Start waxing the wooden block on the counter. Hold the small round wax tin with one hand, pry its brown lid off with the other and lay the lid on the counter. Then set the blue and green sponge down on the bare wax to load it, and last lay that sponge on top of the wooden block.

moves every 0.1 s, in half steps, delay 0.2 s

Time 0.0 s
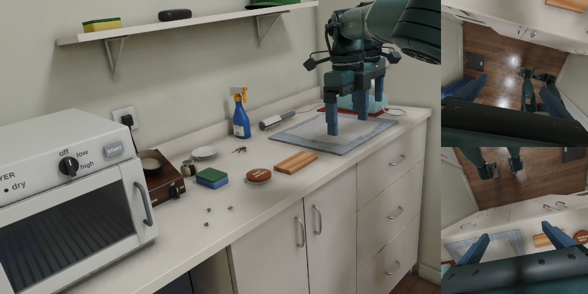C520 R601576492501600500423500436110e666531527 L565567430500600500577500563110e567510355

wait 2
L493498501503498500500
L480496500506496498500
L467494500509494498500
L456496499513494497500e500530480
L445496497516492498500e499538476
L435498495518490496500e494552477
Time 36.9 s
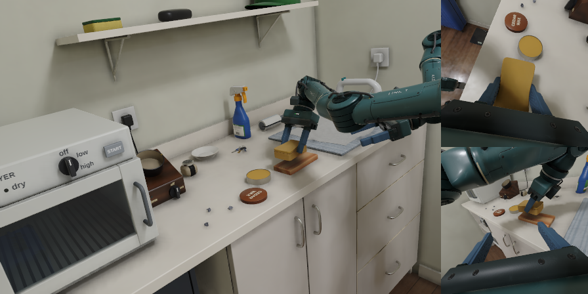C520 R588594480404526506506500600094e675545535 L543607501457582461433500574055e571563447

L517534512
L512528509
L504520505
L501510502
hold
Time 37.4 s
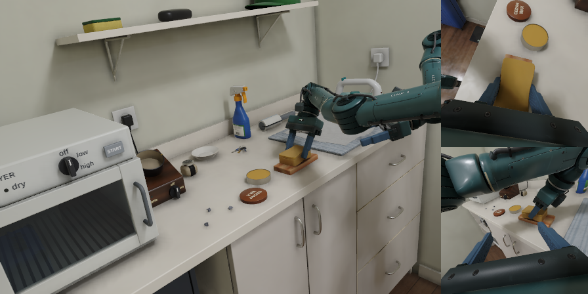C520 R588594480404526506506500600094e675545535 L547614504457582461433500574055e576566450

hold
hold
L500500500500500500500
hold
hold
hold
L500500500
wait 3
L500502500500500500525
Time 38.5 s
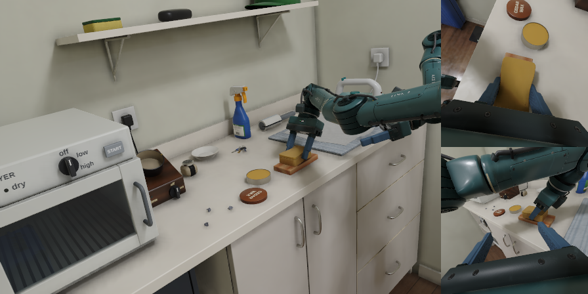C520 R588594480404526506506500600094e675545535 L548614504457582461433500574055e576566451

hold
hold
hold
hold
L501496502
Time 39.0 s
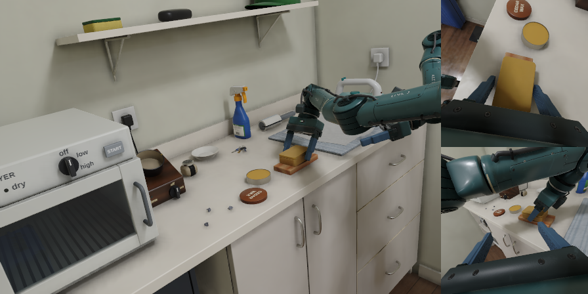C520 R588594480404526506506500600094e675545535 L548614504457582461433500574081e576566450

L506492505
L513478510
L519464515
L522450508502500499500e490460503
L522442493e467434490
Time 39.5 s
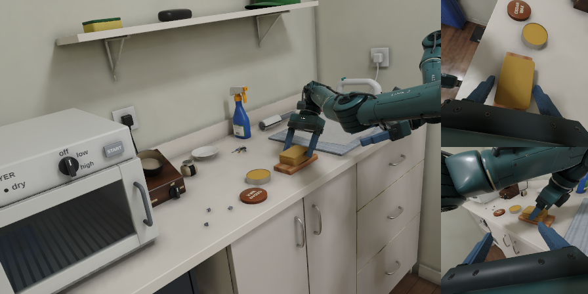C520 R588594480404526506506500600094e675545535 L549611506457582461433500574080e577565451

L518438468e448414472
L519436450e443412456
Re500502500 L516436439e448416449
L515440438e460422455
L512450447e471440459
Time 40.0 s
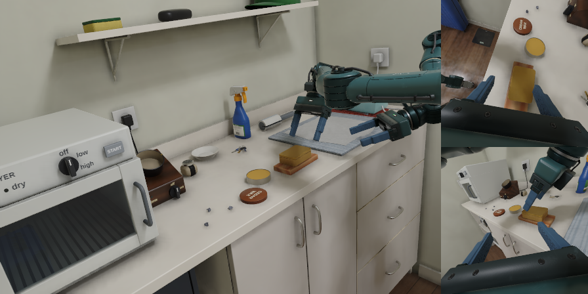C520 R588594480404526506506500600094e675545535 L555596499457582462434499575080e568549447

L509464463e482458471
L505482481e492476483
L502492493
hold
hold
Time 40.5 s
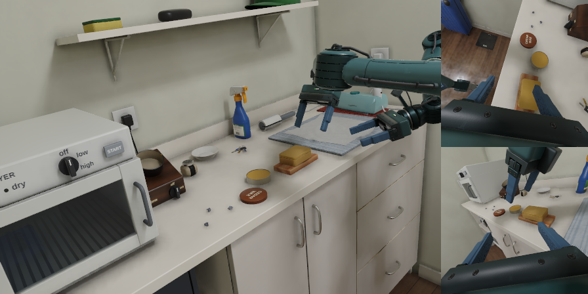C520 R588594480404526506506500600094e675545535 L557586490457582462433500575080e561535438

hold
hold
hold
hold
hold
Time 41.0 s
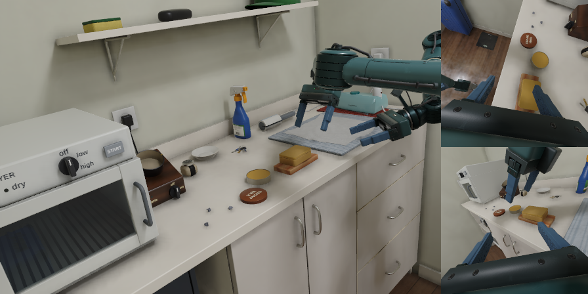C520 R588594480404526506506500600094e675545535 L557586490457582462433500574080e561535438

hold
hold
hold
hold
hold
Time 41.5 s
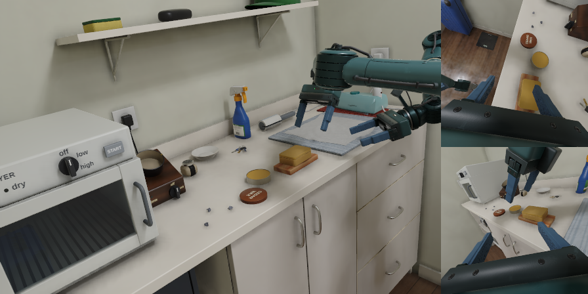C520 R588594480404526506506500600094e675545535 L557586490457582462433500574080e561535438

done
